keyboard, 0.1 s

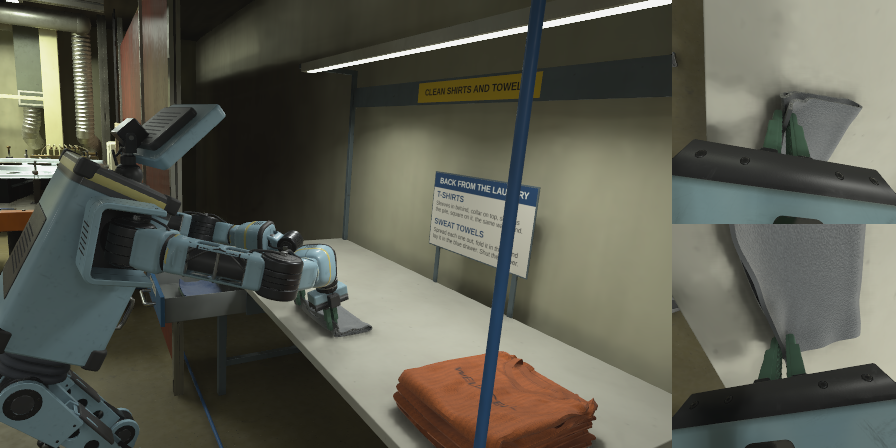R 21 571 1300, 18 98 12, 84 -22 49, 8. L -89 571 1486, 19 98 11, 84 -22 49, 7. Base. Camera 1404, 1 20 98, 100 -6 0

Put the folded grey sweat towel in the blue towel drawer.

R> r10 x1 L> r11 x1
